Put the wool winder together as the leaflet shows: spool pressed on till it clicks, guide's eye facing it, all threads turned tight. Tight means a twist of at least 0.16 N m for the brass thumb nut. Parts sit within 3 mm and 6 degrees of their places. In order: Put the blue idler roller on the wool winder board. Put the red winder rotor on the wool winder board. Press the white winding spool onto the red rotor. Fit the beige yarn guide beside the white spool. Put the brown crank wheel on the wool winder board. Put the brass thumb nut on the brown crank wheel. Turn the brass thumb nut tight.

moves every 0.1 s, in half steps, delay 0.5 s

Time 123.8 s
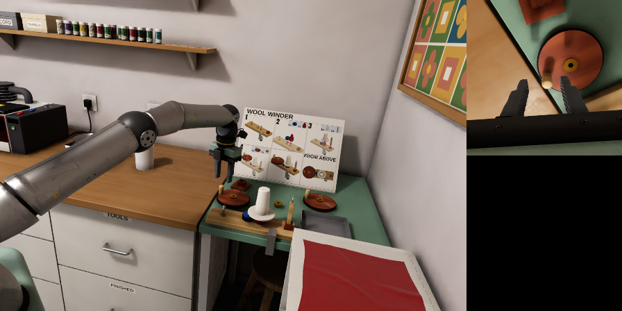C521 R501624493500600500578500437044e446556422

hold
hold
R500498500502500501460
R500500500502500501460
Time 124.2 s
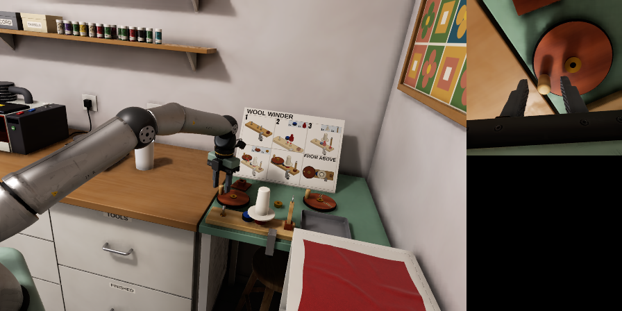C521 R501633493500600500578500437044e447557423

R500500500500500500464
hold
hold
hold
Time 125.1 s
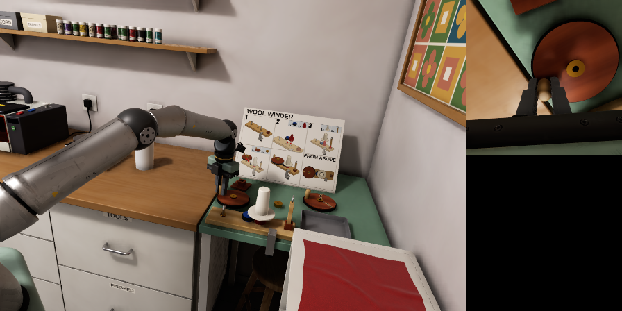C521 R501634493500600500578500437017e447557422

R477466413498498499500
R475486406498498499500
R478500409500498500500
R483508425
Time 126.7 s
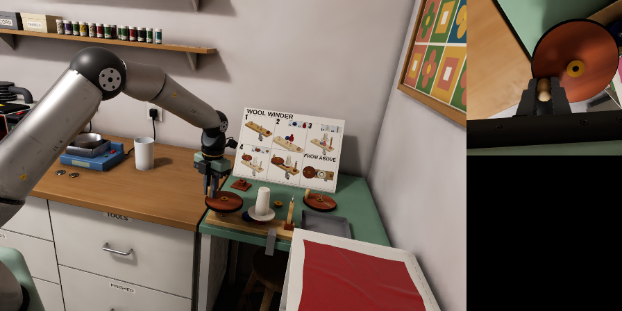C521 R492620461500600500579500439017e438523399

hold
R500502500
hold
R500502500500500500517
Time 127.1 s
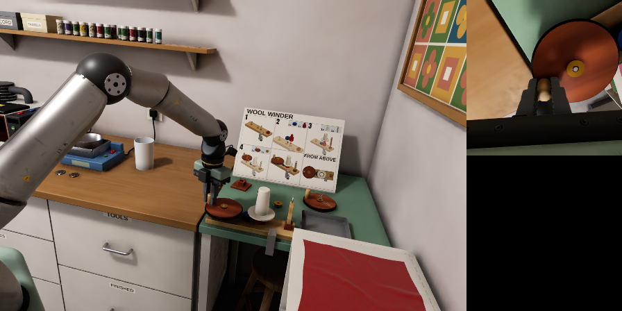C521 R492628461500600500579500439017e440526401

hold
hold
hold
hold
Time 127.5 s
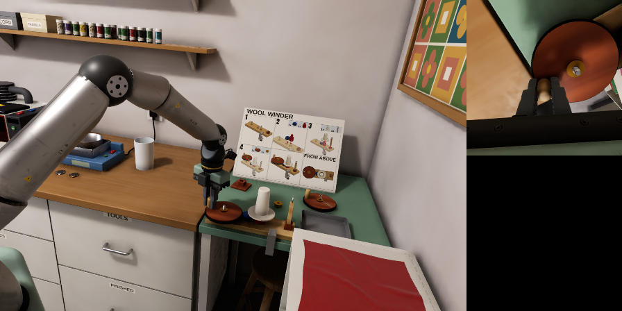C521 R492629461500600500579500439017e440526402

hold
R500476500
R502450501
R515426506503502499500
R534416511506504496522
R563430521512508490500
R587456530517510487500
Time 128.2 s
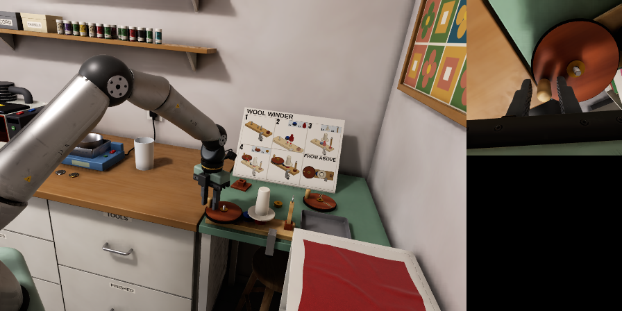C521 R492629461500600500579500439034e439526401

R604484536518512485500
R607500535516512485500
R606518537517512483500
R603532538517514483500
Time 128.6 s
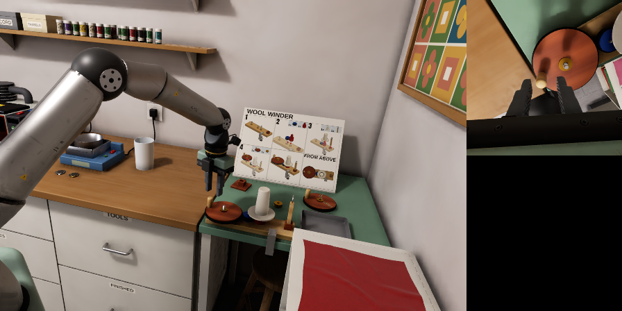C521 R498612462503600504578500437056e438523398

R598544540518514481500
R593554538518512481500
R581562536514510484500
R567566533512508485500
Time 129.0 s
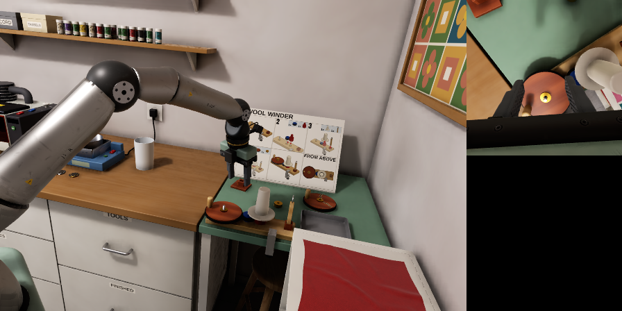C521 R520609470515598515572500431056e448533402

R544558525508506490500
R524542515504504495500
R512522509
hold
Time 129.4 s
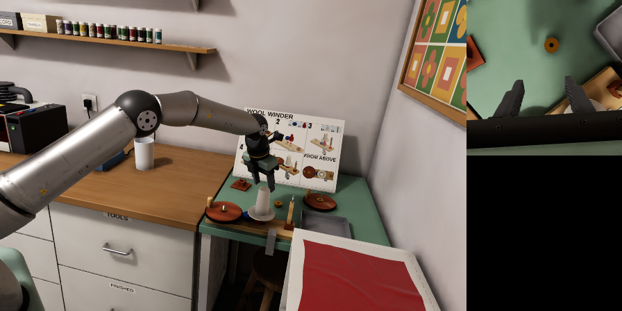C521 R541619478529592525565500424056e457550407

hold
hold
R505516504
R510528508
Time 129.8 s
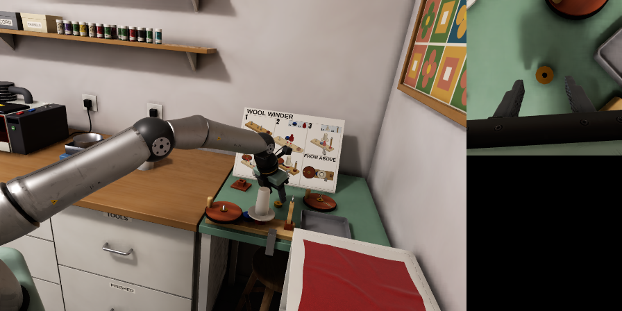C521 R550630482535589528562500422056e460560410

R512532509
R510526508
R507516505
hold
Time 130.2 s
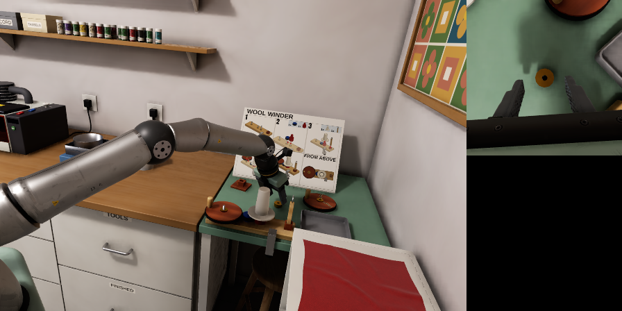C521 R550631483535589528562500422056e461561411

R500500500503500499500
R500502500503500499460
R500500500500500500460
R500498500500500500460
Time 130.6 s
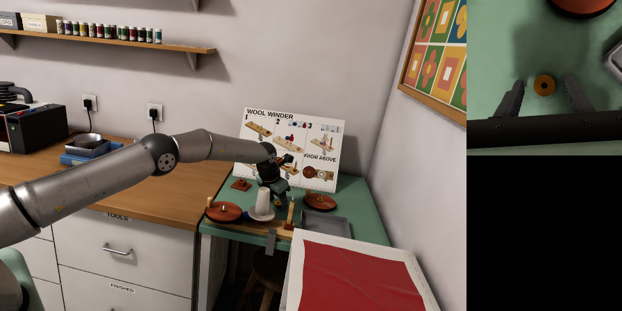C521 R553637484535589528562500422056e462569412

R500500500500500500471
hold
hold
hold
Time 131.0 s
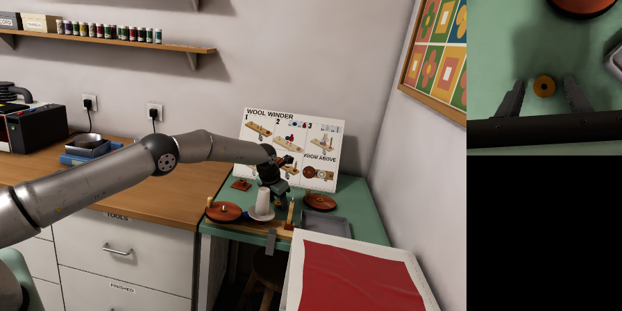C521 R553637484536589528562500422029e462568412

hold
R498476499500498500500
R494450498497494501500
R482428491497484501500
R469424485497472503500
R455430473497466503500
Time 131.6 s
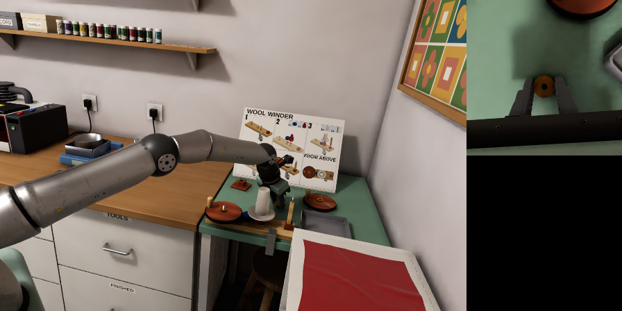C521 R553637484536589528562500422029e462568412

R441450468497462503500
R430466464497462503500
R427478460499462504500
R423490459499462502500
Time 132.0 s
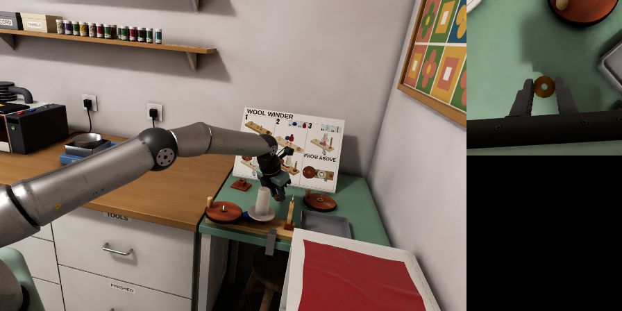C521 R550626483533590530569499428029e461557408

R422498457499462502500
R422506458502462501500
R426510458504462501500
R426518458504464501500
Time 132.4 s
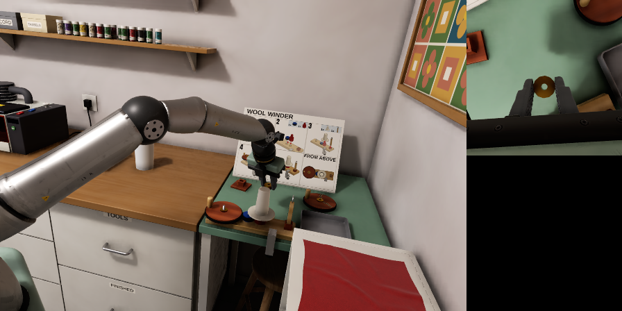C521 R536616476522591536586499450029e457538396

R430524459504468499500
R441526468504478499500
R461526477502490501500
R481518489499496502500
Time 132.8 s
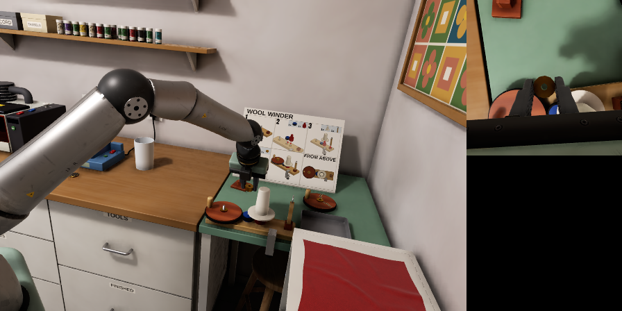C521 R519615467510590542597500477029e453527382

hold
hold
hold
R502506501
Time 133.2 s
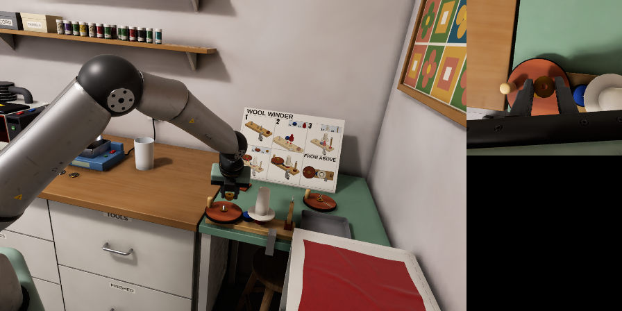C521 R505620459502589546600499497029e452523373

R502512501
R500520500
R500524500
R500518500
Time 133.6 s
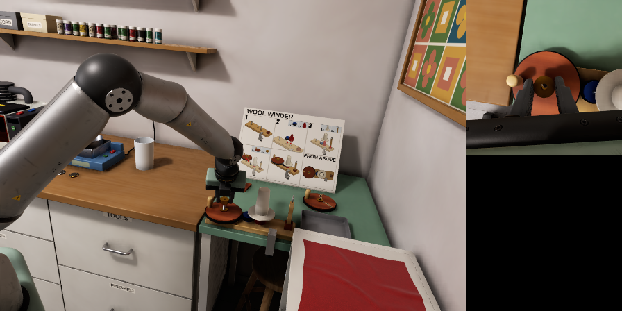C521 R504622458501589545600500498029e452523373

hold
hold
R501504498500500500511
hold
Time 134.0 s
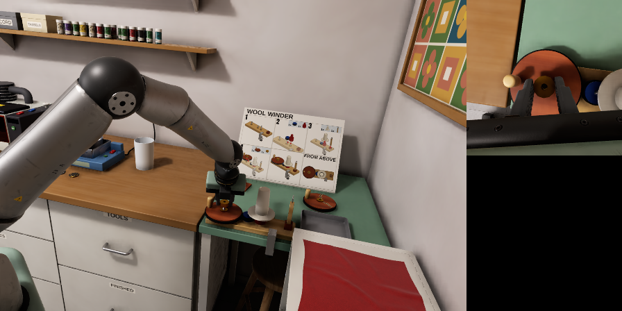C521 R504626459501589545600500498029e454525374

R500504500
hold
R500498500495496496500
R501498498490486492500
R500496500483474489500
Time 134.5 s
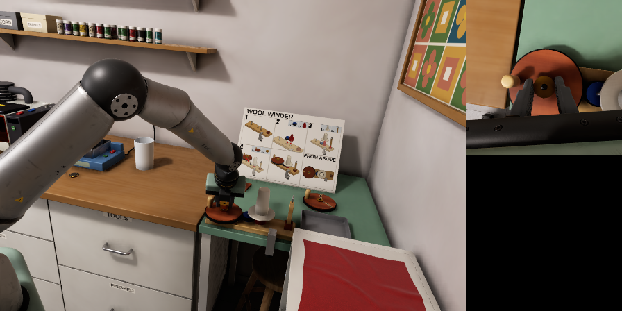C521 R504627458501589546600500498040e454525374

R501498498473462486500
R498498499469454485500
R501500498467452486500
R501504498467452490500
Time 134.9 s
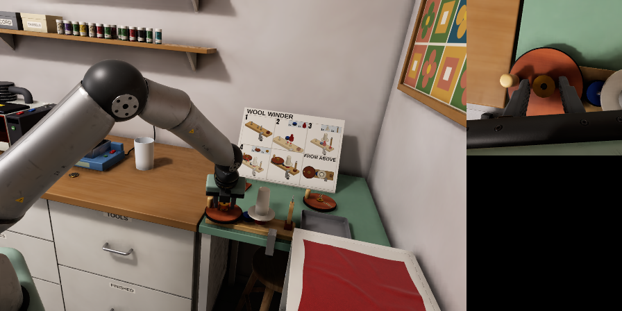C521 R504627459501590543600498501040e454525375

R501506498469454493500
R501506498474460495500
R498504499482472498500
R501504498488462498500
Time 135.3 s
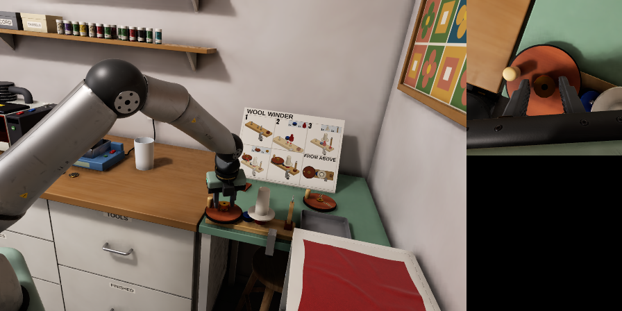C521 R504626458500597525595492531040e452527384

R501502498494434500500
R500500500498416499500
R500500500500412500500
R500500500500410500500
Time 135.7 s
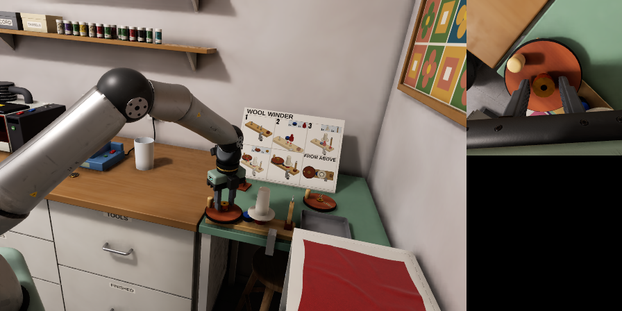C521 R504627458500600504579498561040e453531391

R500500500500408500500
R497500501500408500500
R500502500500408500500
R502500501502410501500
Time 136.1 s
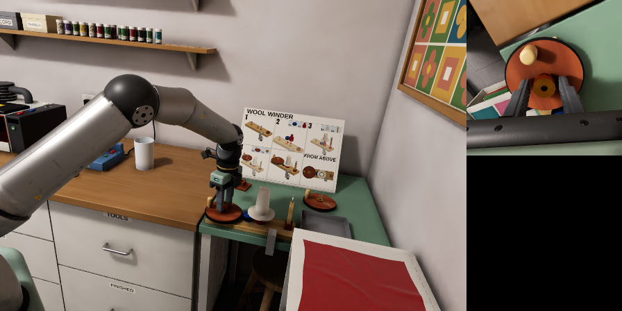C521 R504627458500600500530500595040e456534389

R500500500500410500500
R500500500500430500460
R500500500500466500500
hold
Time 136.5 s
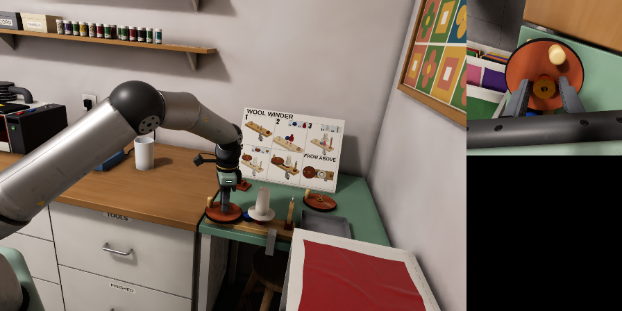C521 R504628458500600500469501595040e460536385

hold
R500500500500524500500
R500500500500566500500
R500500500500594500500
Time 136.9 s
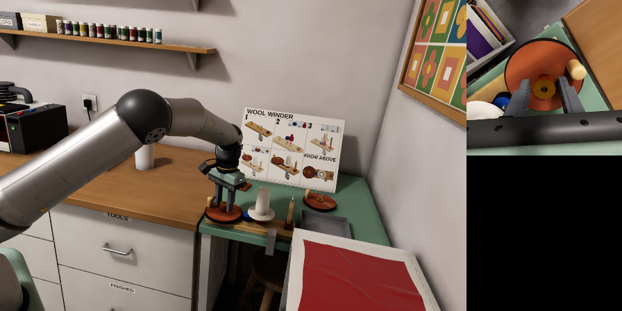C521 R504628458500600500422500563029e463538383

R500500500500602500500
R500500500500604500500
R500500500500604500500
R500500500500602500500
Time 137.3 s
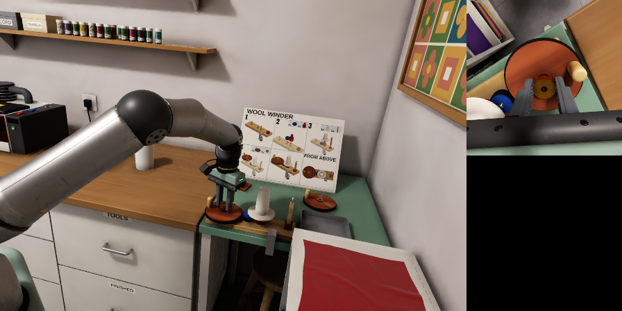C521 R504628458500600500431500573029e462537384

R500500500500602500500
R500500500500602500500e484494513
R500500500500602500500
R500500500500604500500
